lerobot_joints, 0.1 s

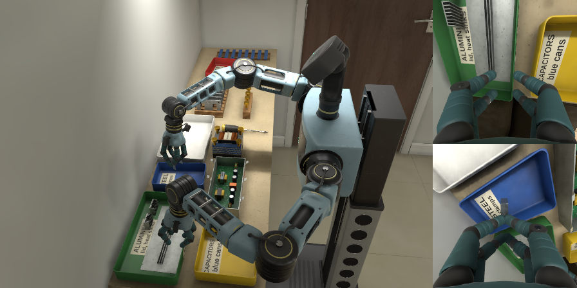R joints 104 12 -109 63 -66 71 72, 582 -20 118, 8 19 -98, -90 43 1, 0, tips 19 -5 130, 19 5 130, -19 4 131, -19 -5 130. L joints 89 70 -84 107 -95 87 -142, 492 322 116, 18 0 -98, -98 -1 -18, 26, tips 18 21 131, 19 -21 131, -19 -21 131, -19 21 131. Torso joints 641. Base. Camera 225 1000 1069, 14 -76 -64, -99 -15 -5
{"right_j1.pos": 104.0, "right_j2.pos": 12.1, "right_j3.pos": -109.1, "right_j4.pos": 63.1, "right_j5.pos": -66.0, "right_j6.pos": 71.1, "right_j7.pos": 72.0, "right_grip.pos": 0, "right_thumb_x.pos": 18.5, "right_thumb_y.pos": -5.1, "right_thumb_z.pos": 129.5, "right_index_x.pos": 18.6, "right_index_y.pos": 4.8, "right_index_z.pos": 130.3, "right_middle_x.pos": -18.6, "right_middle_y.pos": 3.8, "right_middle_z.pos": 131.1, "right_ring_x.pos": -18.6, "right_ring_y.pos": -4.5, "right_ring_z.pos": 129.9, "left_j1.pos": 88.9, "left_j2.pos": 69.6, "left_j3.pos": -84.1, "left_j4.pos": 107.3, "left_j5.pos": -95.4, "left_j6.pos": 86.6, "left_j7.pos": -142.1, "left_grip.pos": 23, "left_thumb_x.pos": 18.1, "left_thumb_y.pos": 21.0, "left_thumb_z.pos": 131.3, "left_index_x.pos": 18.6, "left_index_y.pos": -21.3, "left_index_z.pos": 131.4, "left_middle_x.pos": -18.6, "left_middle_y.pos": -20.8, "left_middle_z.pos": 130.7, "left_ring_x.pos": -18.6, "left_ring_y.pos": 21.4, "left_ring_z.pos": 131.3, "t1.pos": 640.5, "forward.pos": 0.0, "left.pos": 0.0, "turn_left.pos": 0.0}

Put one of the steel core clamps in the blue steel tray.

{"right_j1.pos": 103.2, "right_j2.pos": 11.7, "right_j3.pos": -109.5, "right_j4.pos": 61.9, "right_j5.pos": -66.6, "right_j6.pos": 70.3, "right_j7.pos": 71.9, "right_grip.pos": 0, "right_thumb_x.pos": 18.6, "right_thumb_y.pos": 32.7, "right_thumb_z.pos": 95.8, "right_index_x.pos": 18.6, "right_index_y.pos": -41.1, "right_index_z.pos": 70.3, "right_middle_x.pos": -18.6, "right_middle_y.pos": -44.2, "right_middle_z.pos": 67.8, "right_ring_x.pos": -18.6, "right_ring_y.pos": 40.6, "right_ring_z.pos": 71.3, "left_j1.pos": 88.9, "left_j2.pos": 69.6, "left_j3.pos": -84.1, "left_j4.pos": 107.3, "left_j5.pos": -95.3, "left_j6.pos": 86.6, "left_j7.pos": -142.1, "left_grip.pos": 23, "left_thumb_x.pos": 18.1, "left_thumb_y.pos": 20.9, "left_thumb_z.pos": 131.3, "left_index_x.pos": 18.6, "left_index_y.pos": -21.2, "left_index_z.pos": 131.5, "left_middle_x.pos": -18.6, "left_middle_y.pos": -20.9, "left_middle_z.pos": 130.6, "left_ring_x.pos": -18.6, "left_ring_y.pos": 21.3, "left_ring_z.pos": 131.3, "t1.pos": 640.6, "forward.pos": 0.0, "left.pos": 0.0, "turn_left.pos": 0.0}
